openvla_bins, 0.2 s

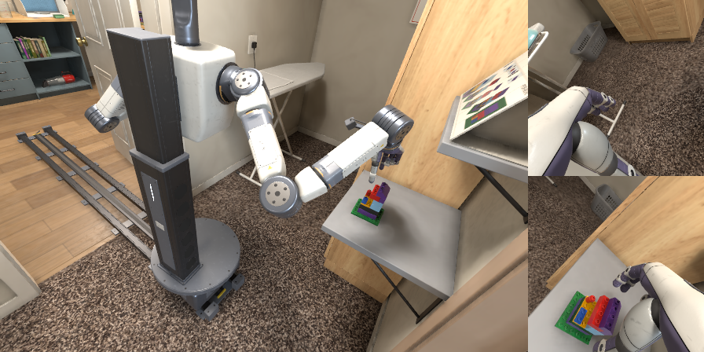R 354 -14 785, 0 84 54, 56 -45 70, 81, tips 14 -2 124, 23 94 125, 7 94 125, -10 40 63, -22 40 57. L -389 -283 1335, -10 79 60, -95 12 -30, 96, tips 15 12 123, 21 -106 124, 4 -106 125, -13 -107 122, -28 -104 102. Camera 610, 10 -79 -60

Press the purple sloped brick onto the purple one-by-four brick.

98 117 122 128 128 128 211 129 128 127 128 127 128 128 128 128 128 128 129 128 128 129 128 128 128 128 128 128 255 128 128 128 128 128 128 128 128 128 128 128 128 128 128 128
